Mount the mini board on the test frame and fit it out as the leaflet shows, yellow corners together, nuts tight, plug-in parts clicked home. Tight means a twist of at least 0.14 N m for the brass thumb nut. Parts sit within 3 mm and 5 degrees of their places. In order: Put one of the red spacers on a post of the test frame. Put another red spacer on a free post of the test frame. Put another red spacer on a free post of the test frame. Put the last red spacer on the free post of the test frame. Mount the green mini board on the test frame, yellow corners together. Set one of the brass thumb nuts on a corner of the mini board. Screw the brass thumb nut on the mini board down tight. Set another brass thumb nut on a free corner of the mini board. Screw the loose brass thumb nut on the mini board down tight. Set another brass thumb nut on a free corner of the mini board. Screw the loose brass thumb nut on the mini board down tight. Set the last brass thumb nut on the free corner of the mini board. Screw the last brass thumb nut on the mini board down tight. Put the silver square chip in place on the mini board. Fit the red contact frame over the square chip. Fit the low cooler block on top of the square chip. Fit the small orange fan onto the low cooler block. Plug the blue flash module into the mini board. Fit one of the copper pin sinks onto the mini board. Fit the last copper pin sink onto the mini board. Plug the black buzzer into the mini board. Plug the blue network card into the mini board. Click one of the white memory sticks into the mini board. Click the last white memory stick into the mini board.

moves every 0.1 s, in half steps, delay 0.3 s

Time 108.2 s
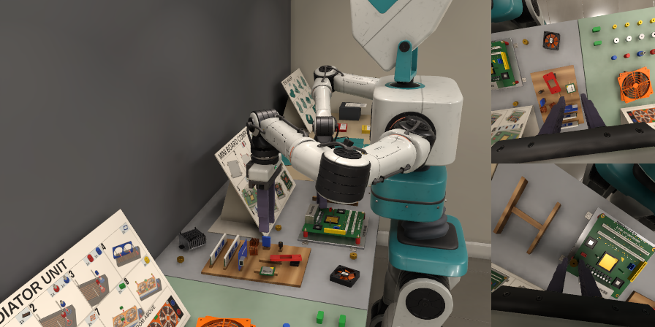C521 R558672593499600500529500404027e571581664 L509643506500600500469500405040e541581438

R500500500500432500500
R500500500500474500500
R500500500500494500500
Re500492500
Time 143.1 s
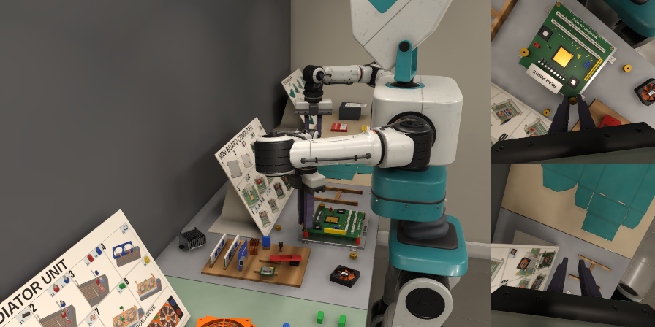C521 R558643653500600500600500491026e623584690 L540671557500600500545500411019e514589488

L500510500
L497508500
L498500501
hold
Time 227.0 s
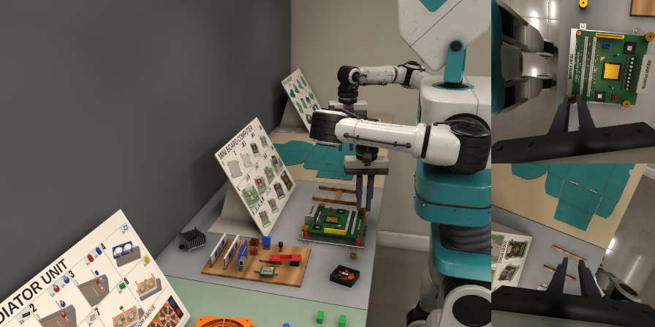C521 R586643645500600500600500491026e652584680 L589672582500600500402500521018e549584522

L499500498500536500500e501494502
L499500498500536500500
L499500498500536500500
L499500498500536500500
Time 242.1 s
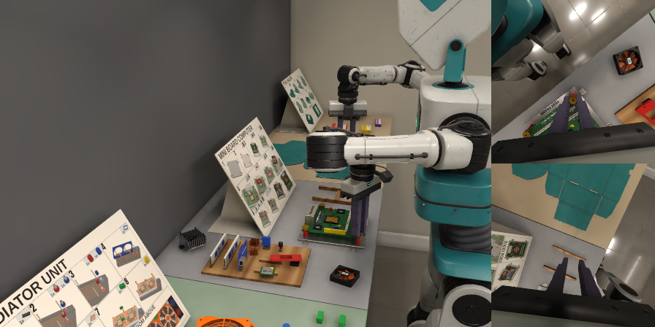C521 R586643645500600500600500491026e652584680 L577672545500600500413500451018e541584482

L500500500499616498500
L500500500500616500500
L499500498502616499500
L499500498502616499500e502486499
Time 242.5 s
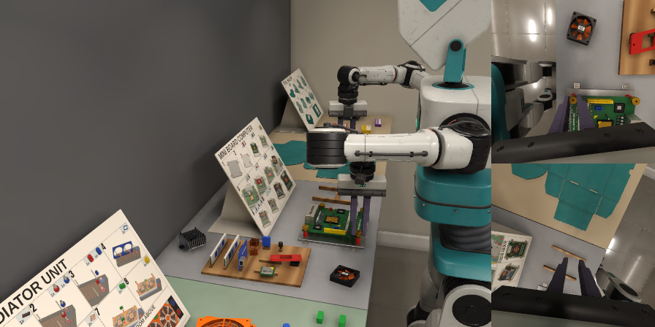C521 R586643645500600500600500491026e652584680 L577672545500600500407500536018e542582483

L500500500500614500500
L500500500500614500500
L500500500500616500500
L500500500500616500500e501486504
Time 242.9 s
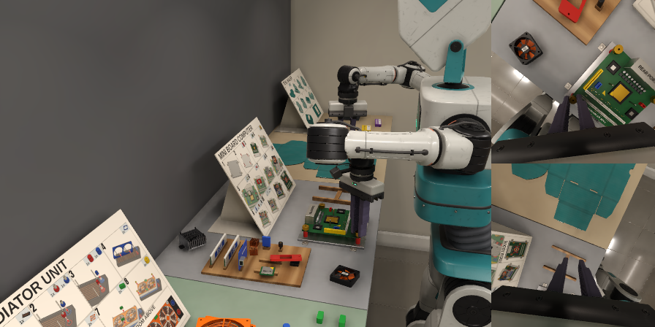C521 R586643645500600500600500491026e652584680 L577672545501600500469500595018e542580483

L500500500500616500500
L500500500500616500500
L500500500500616500500
L500498500502616499500e502488499
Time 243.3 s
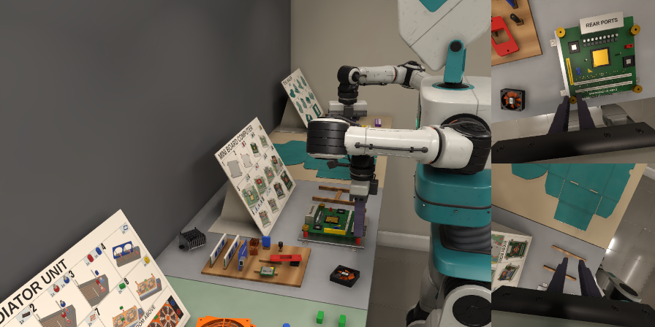C521 R586643645500600500600500491026e652585680 L577672545500600499554500584018e542578484

L500498500502614499500
L500498500500606500510
L500498500500570500509
L500498500500528500500
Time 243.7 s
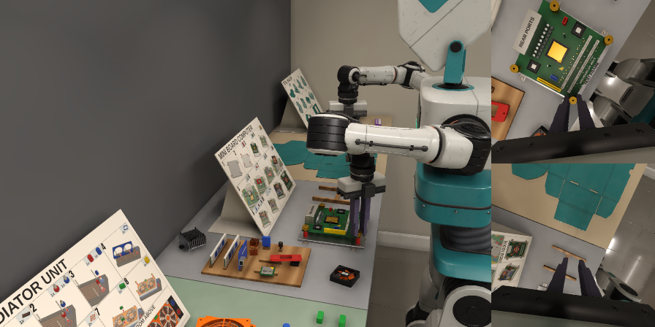C521 R586643645500600500600500491026e652584680 L577672545500600500599500512018e542576485

hold
hold
hold
hold
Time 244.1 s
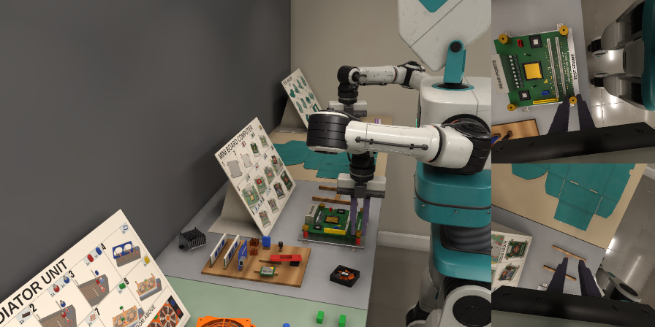C521 R586643645500600500600500491026e652584680 L577672545500600500595500470027e542575485

hold
L500502500500452500500e500498500
L500502500500402500500
L500500500500386500500
L500500500500386500500
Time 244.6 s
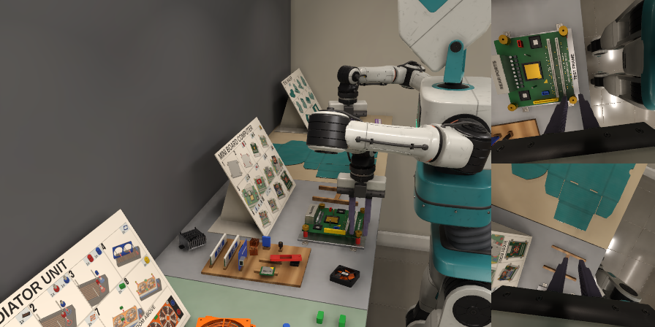C521 R586643645500600500600500491026e652585680 L577672545500600500599500484027e542575485

L500500500500386500500e500506500
L500500500498384501500
L500500500498384501500
L500500500500386500500
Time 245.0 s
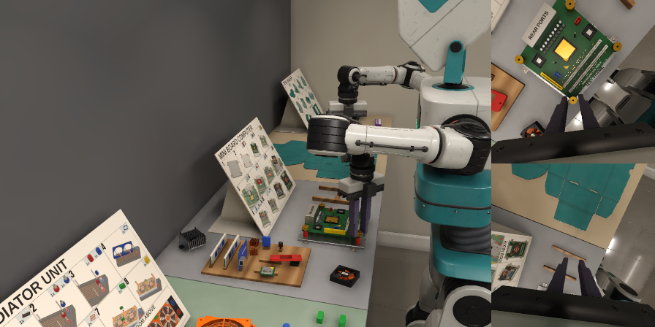C521 R586643645500600500600500491026e652585680 L577672545500600500576500565027e542577484

L500500500500386500500e499506496
L500500500500386500500
L500500500498384501500
L500500500498384501500e499508498
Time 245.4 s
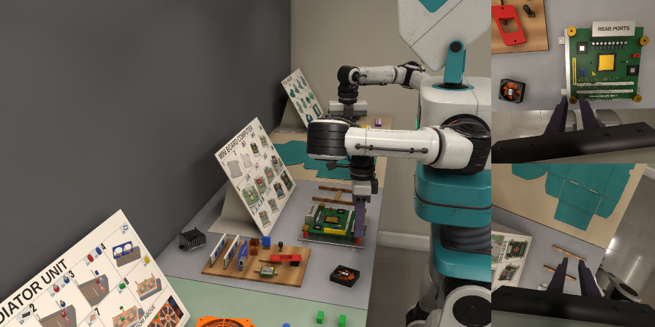C521 R586643645500600500600500491026e652584680 L577672545501600499498501600027e542579483

L500500500501386502500
L500500500501386502500
L500500500500384500500e500506500
L500500500499384498500
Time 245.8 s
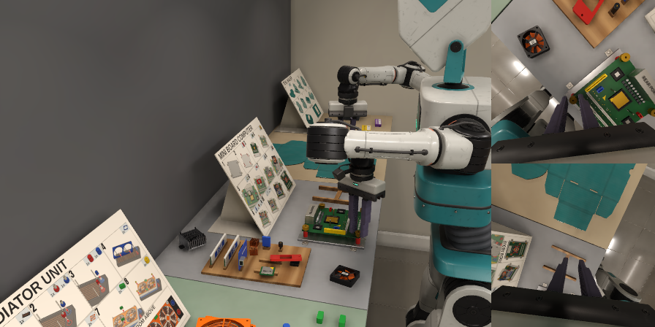C521 R586643645500600500600500491026e652585680 L577672545500600500421500562027e542581482

L500500500500386500500
L502500499500386500500
L500500500500386500500e500512497
L500500500500386500500
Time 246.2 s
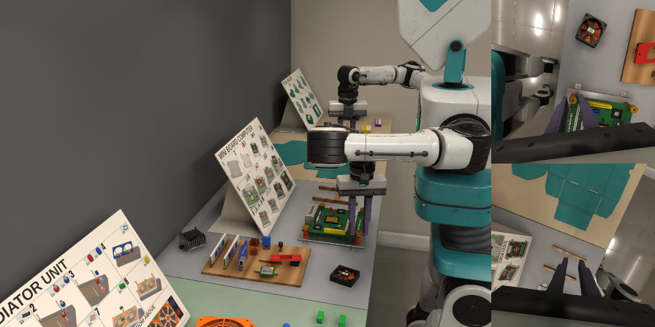C521 R586643645500600500600500491026e652584680 L577672545500600500402500479027e541584482

L500500500500384500500
L500500500500384500500e500508497
L500500500500386500500
L500500500500386500500
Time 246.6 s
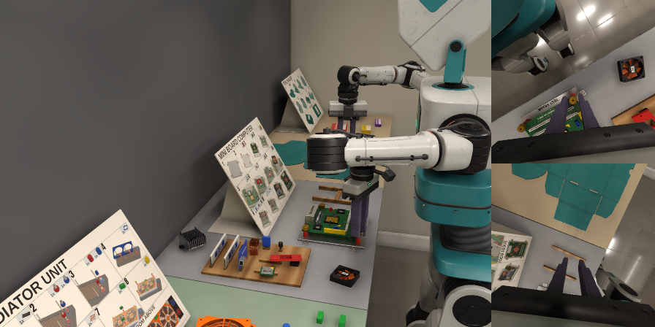C521 R586643645500600500600500491026e652584680 L577672545500600500454500411027e541587481

L500500500500384500500e500512497
L500500500500392500487
L500500500500432500500
L500500500500474500500
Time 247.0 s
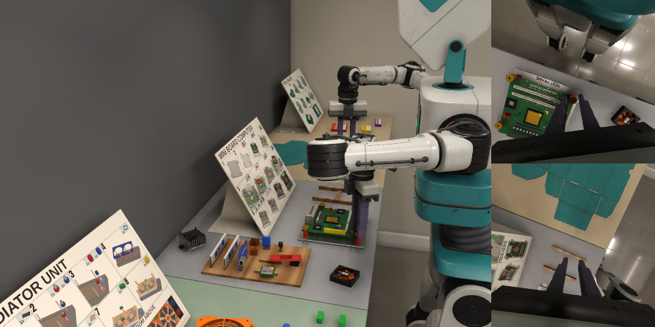C521 R586643645500600500600500491026e652585680 L577672545500600500539500408027e542589480

hold
hold
hold
hold
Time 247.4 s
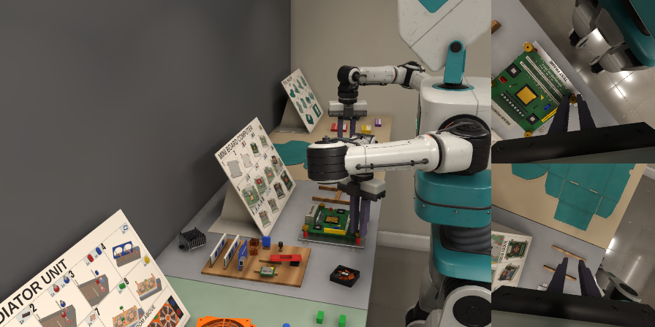C521 R586643645500600500600500491026e652585680 L577672545500600500566500424019e542590480

L500500500500548500500
L500500500500598500500e500486506
L502500499500614500500
L502500499499614498500
L502500499499614498500e500484506
L502500499500614500500
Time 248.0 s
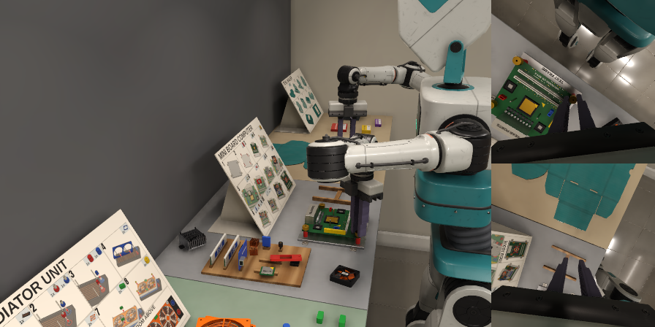C521 R586643645500600500600500491026e652584680 L577672545500600500524500403018e541588480

L502500499500616500500
L502500499500616500500
L502500499499614498500e500484506
L502500499499614498500
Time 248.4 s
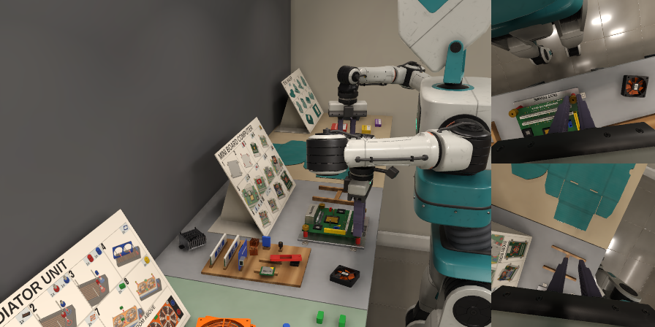C521 R586643645500600500600500491026e652585680 L577672545500600500441500419018e541586481

L500500497500616500500
L500500497500616500500e501486504
L500500497500614500500
L500500497500614500500
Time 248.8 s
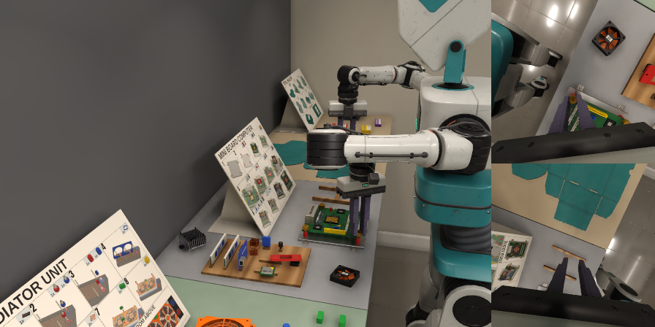C521 R586643645500600500600500491026e652584680 L577672545500600500400500494018e541583482

L500500497500616500500
L499500498500616500500e501486504
L499500498500614500500
L499500498500614500500
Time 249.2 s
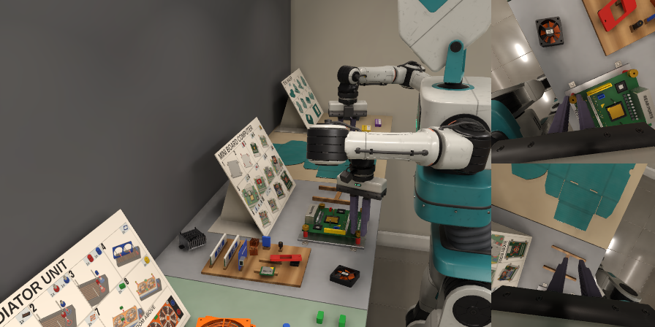C521 R586643645500600500600500491026e652584680 L577672545500600500432500573018e542581483

L499500498500614500500
L499500498500614500500e502484506
L499500498500616500500
L500500500500616500500
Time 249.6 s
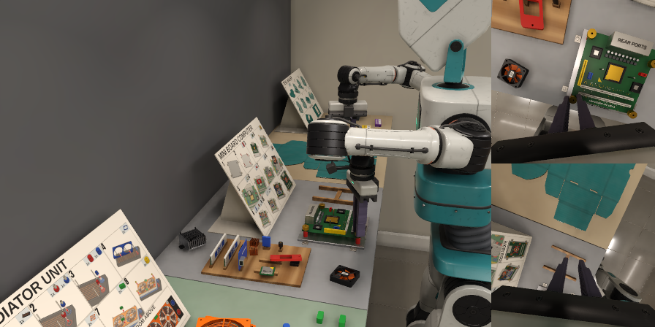C521 R586643645500600500600500491026e652584680 L577672545501600500513500599018e542579483

L500500500500614500500
L500500500500614500500
L500500500500616500500e501488504
L500500500502608499510
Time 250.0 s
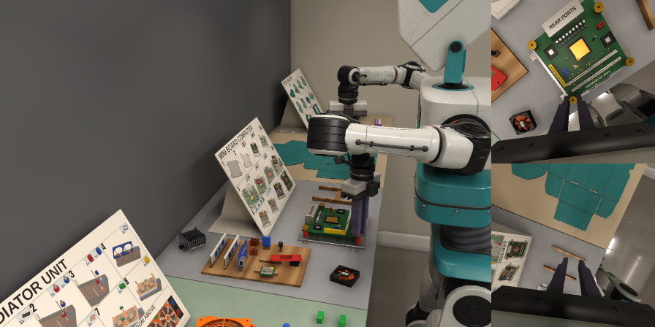C521 R586643645500600500600500491026e652585680 L577672545500600499585500553018e542577484

L500500500502568499509
L500500500500526500500
hold
hold
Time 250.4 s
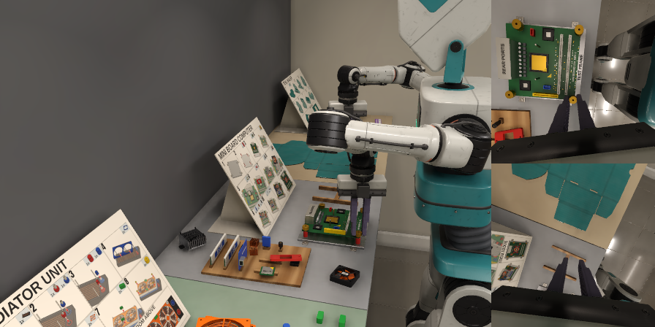C521 R586643645500600500600500491026e652584680 L577672545500600500597500476018e542575485

L500500500500500500500
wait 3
L500500500500452500500
L500500500500402500500e500504500
L500500500500386500500
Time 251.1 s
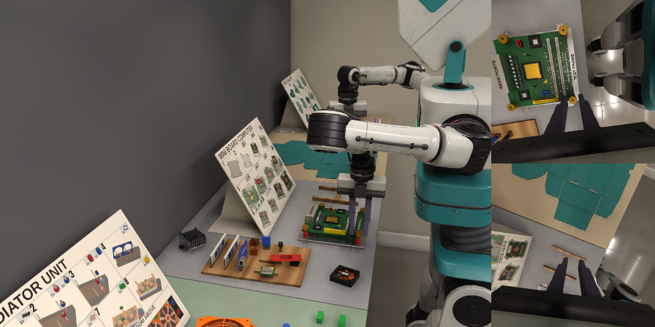C521 R586643645500600500600500491026e652584680 L577672545500600500595500470027e542575485

L500500500500386500500
L500500500500386500500
L500500500500384500500e501504502
L500500500498384501500
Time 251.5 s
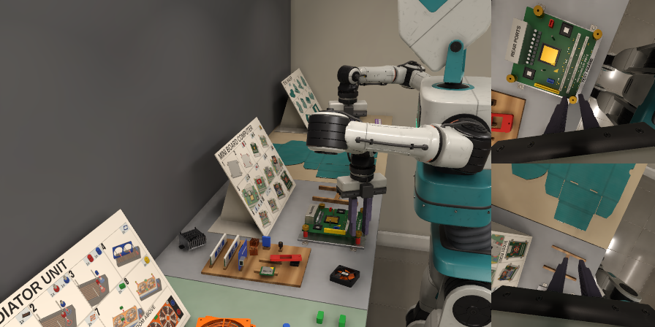C521 R586643645500600500600500491026e652584680 L577672545500600500593500538027e542577484

L500500500498386501500
L500500500500386500500
L500500500500386500500
L500500500498386501500e500504503
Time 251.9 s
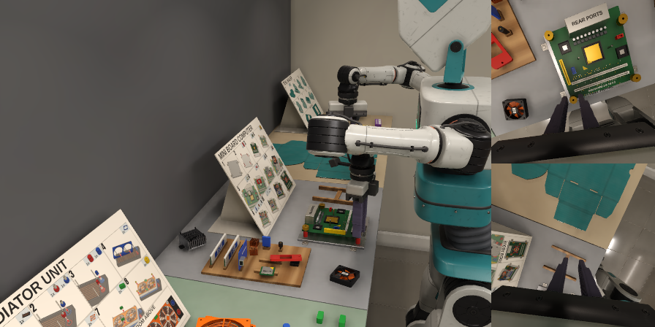C521 R586643645500600500600500491026e652584680 L577672545500600499530501596027e542579484

L498500501498384501500
L498500501500384500500
L500500500500386500500
L502500499498386501500e497506497
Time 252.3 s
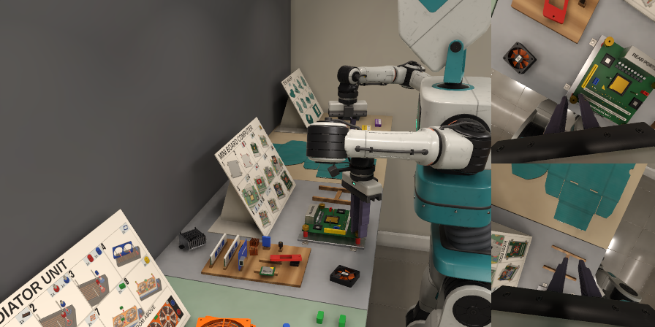C521 R586643645500600500600500491026e652585680 L577672545500600499446501584027e542581483

L500500500498386501500
L500500500500386500500
L500500500500384500500
L500500500498384501500e499508498
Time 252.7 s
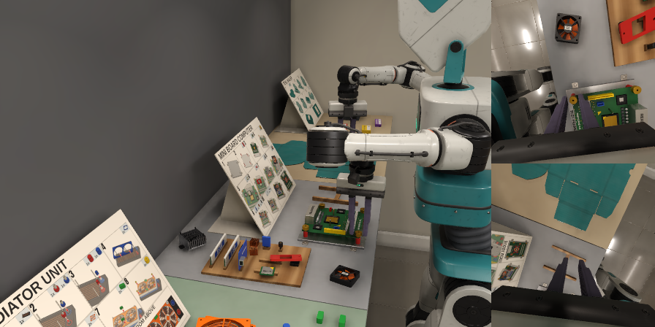C521 R586643645500600500600500491026e652584680 L577672545500600499401500512027e541583482

L500500500498386501500
L500500500500386500500
L500500500501386502500e499508493
L500500500500386500500
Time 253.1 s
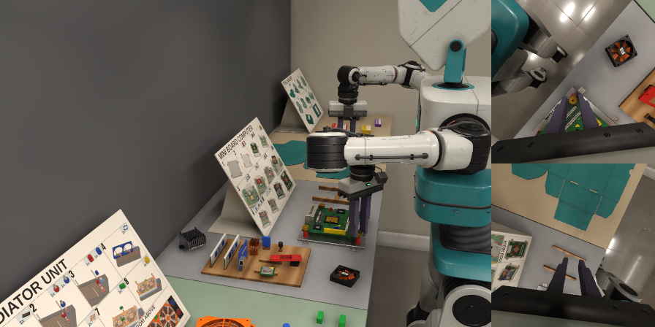C521 R586643645500600500600500491026e652584680 L577672545500600499428500431027e541586482

L500500500500386500500
L500500500500384500500
L500500500500392500487e502512499
L500502500500432500500
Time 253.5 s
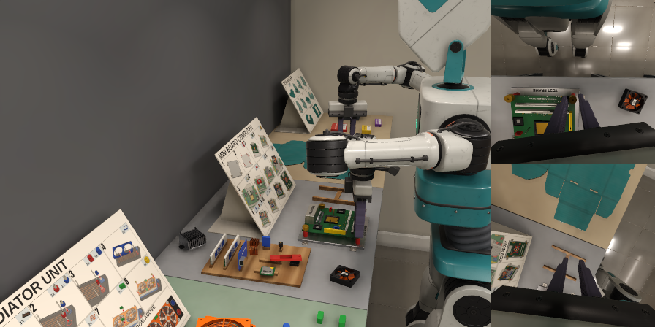C521 R586643645500600500600500491026e652585680 L577672545500600500506500400027e541589480

L500500500500474500500
L500500500500494500500
hold
hold
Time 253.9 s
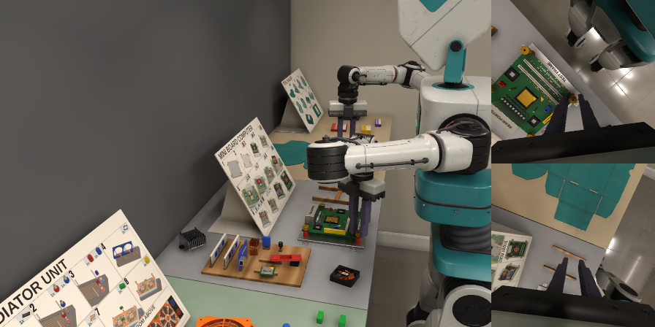C521 R586643645500600500600500491026e652584680 L577672545500600500564499424020e542590480

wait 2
L500500500500548500500
L500500500500598500500e498484507
L502500499500614500500
L502500499500614500500
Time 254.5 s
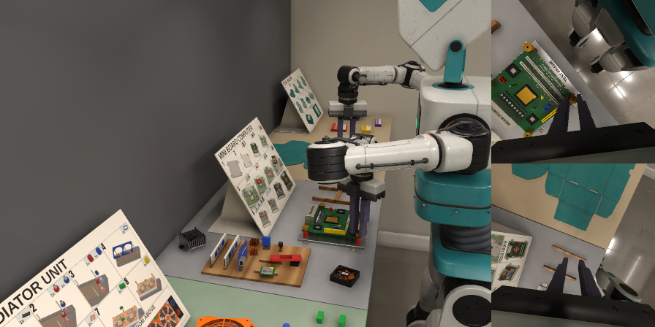C521 R586643645500600500600500491026e652584680 L577672545500600500562499421019e542590480

L500498500500614500500
L500498500500614500500e501484507
L500498500500614500500
L500498500500616500500
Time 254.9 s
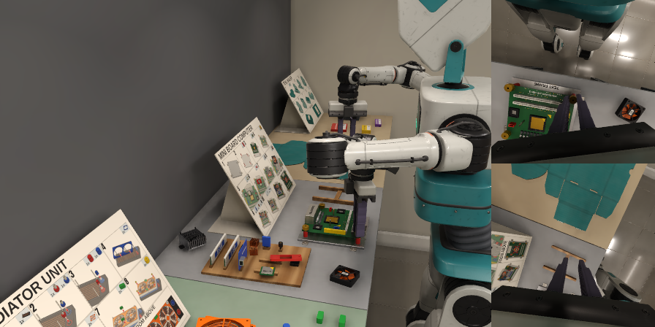C521 R586643645500600500600500491026e652584680 L577672545500600500480500402018e541587481

L500498500500616500500e500486503
L500498500500614500500
L500498500500614500500
L500498500500616500500e501484504
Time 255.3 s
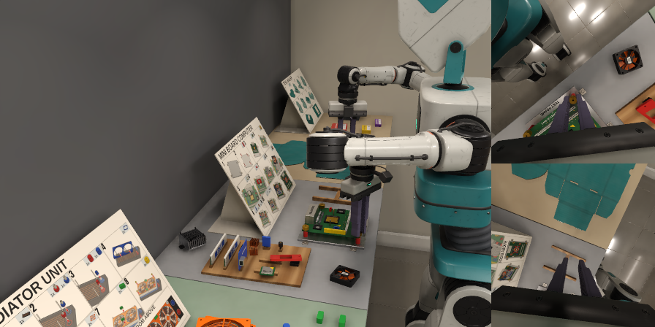C521 R586643645500600500600500491026e652585680 L577672545500600500412500453018e541584482

L500498500500616500500
L500498500500614500500
L500498500500614500500e501488504
L500498500500614500500
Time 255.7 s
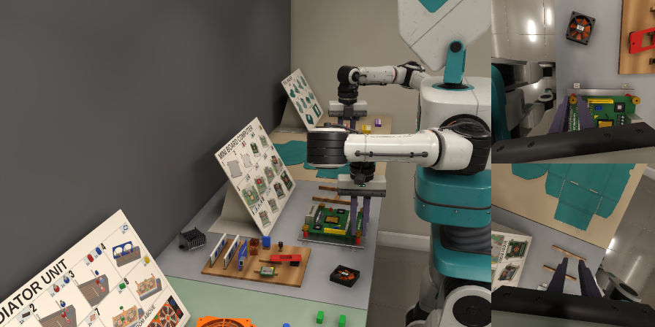C521 R586643645500600500600500491026e652585680 L577672545500600500407500538018e542582483

L500498500500614500500
L500498500499616498500e500486503
L500498500499616498500
L500498500500614500500
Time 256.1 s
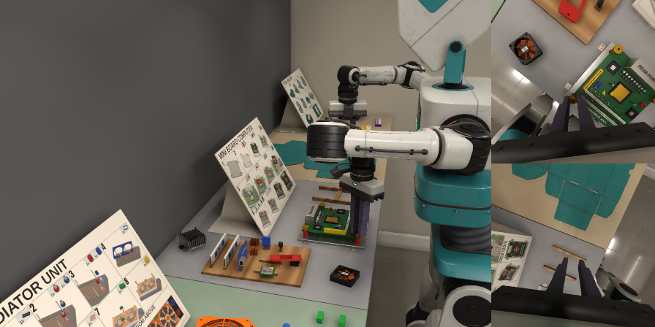C521 R586643645500600500600500491026e652585680 L577672545500600500469500595018e542580483

L500498500500614500500e501488504
L500498500502616499500
L500498500502616499500
L500498500500614500500e501488504
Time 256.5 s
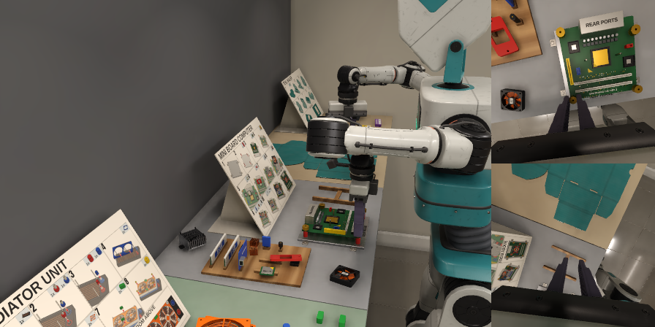C521 R586643645500600500600500491026e652584680 L577672545500600499554501584018e542578485

L500498500500614500500
L500498500500606500510
L500498500500568500509
L500498500500528500500
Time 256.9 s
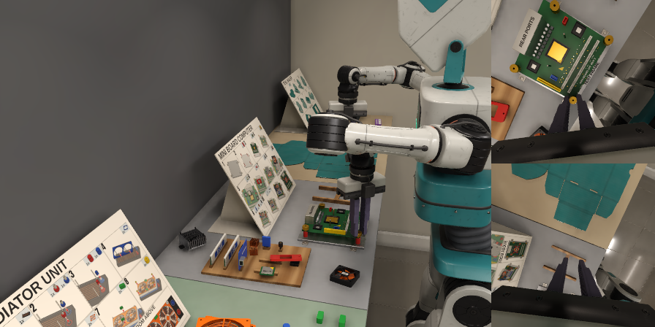C521 R586643645500600500600500491026e652584680 L577672545500600499599500513018e542576485

hold
hold
hold
hold
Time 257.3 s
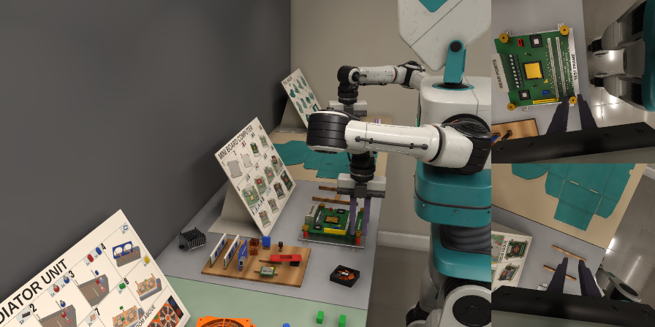C521 R586643645500600500600500491026e652584680 L577672545500600500595500470028e542575485

hold
L500500500500452500500e500498500
L500500500500402500500
L500500500500386500500
L500500500500386500500
L500500500500386500500e499504496
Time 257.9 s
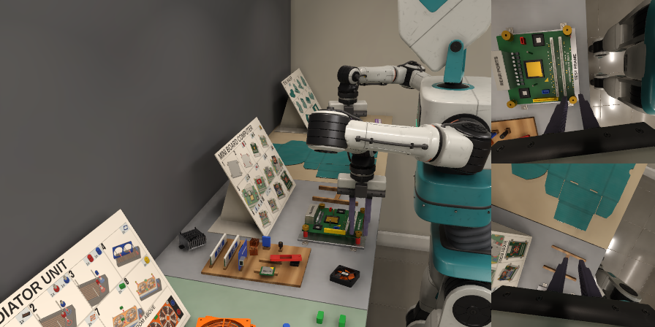C521 R586643645500600500600500491026e652584680 L577672545500600500600500495027e542576485

L500500500500384500500
L500500500498384501500
L500500500498386501500
L500500500500386500500e500506497
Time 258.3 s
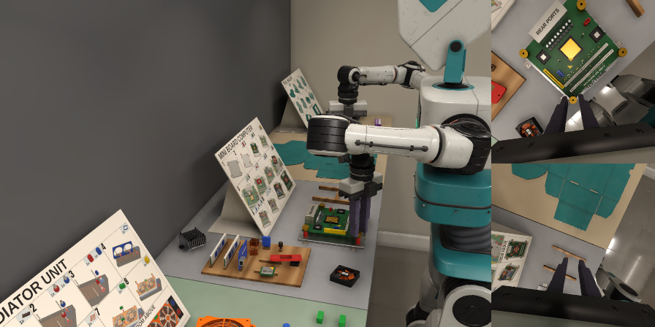C521 R586643645500600500600500491026e652584680 L577672545500600500568500574027e542577484

L500500500501386502500
L500500500498386501500
L500500500500386500500
L500500500500384500500e500506497
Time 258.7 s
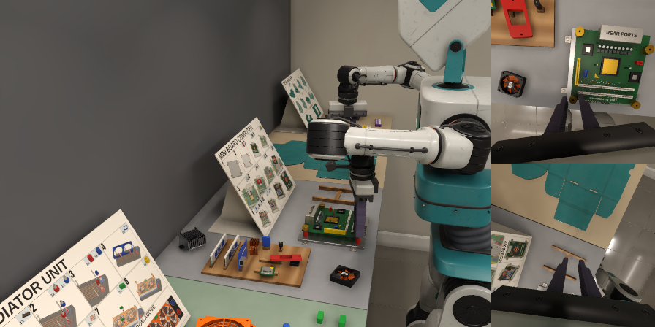C521 R586643645500600500600500491026e652584680 L577672545500600500486501599027e542579483

L502500499500384500500
L500500500498386501500
L500500500498386501500
L500500500500386500500e500510497
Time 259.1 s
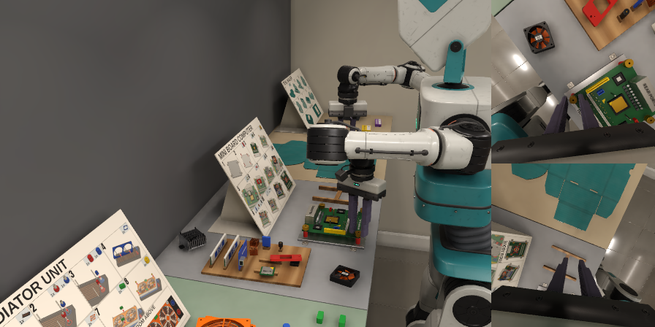C521 R586643645500600500600500491026e652584680 L577672545500600500415500552027e542582482

L500500500500386500500
L500500500500384500500
L500500500500384500500e500508497
L500500500500386500500
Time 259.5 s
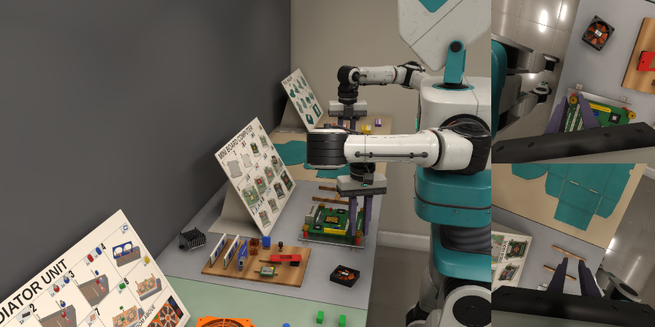C521 R586643645500600500600500491026e652585680 L577672545500600500405500469027e541584482

L500500500500386500500
L500502500500386500500
L500502500498386501500e499512498
L500500500498384501500
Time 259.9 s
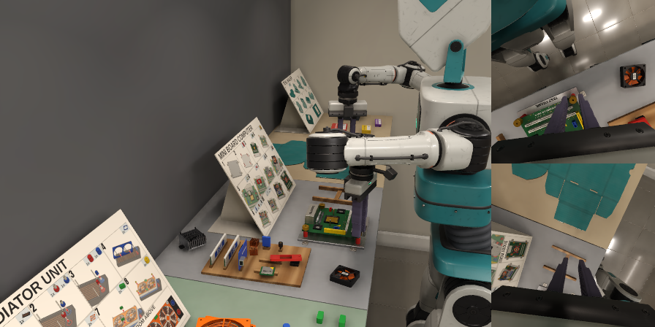C521 R586643645500600500600500491026e652584680 L577672545500600500474500403027e541587481

L500500500500392500487e502508499
L500500500500432500500
L500500500500474500500
hold
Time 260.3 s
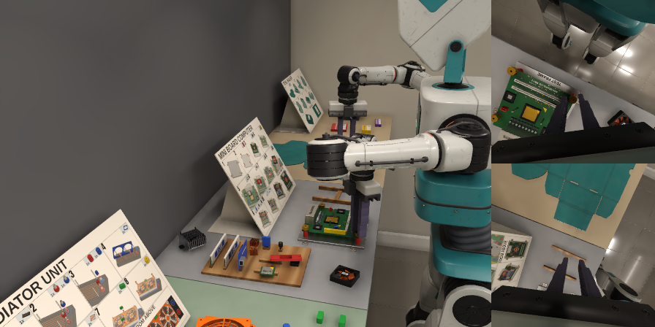C521 R586643645500600500600500491026e652584680 L577672545500600499548499412027e541590480

hold
hold
hold
L500500500500544500500
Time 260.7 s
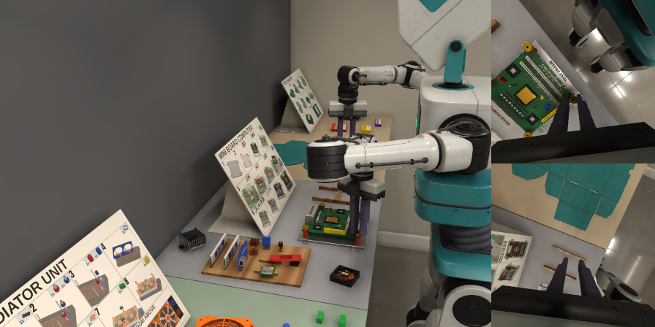C521 R586643645500600500600500491026e652584680 L577672545500600499565499424019e541590480

L500500500500590500500
L500500500500606500500e498484501
L502500499502606499500
L502500499500606500500
L502500499500606500500
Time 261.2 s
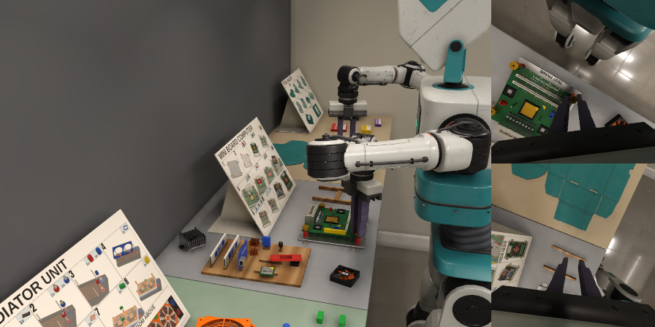C521 R586643645500600500600500491026e652584680 L577672545500600499517499401019e541588481

L502500499499608498500e500482506
L502500499499608498500
L502500499500606500500
L502500499500606500500
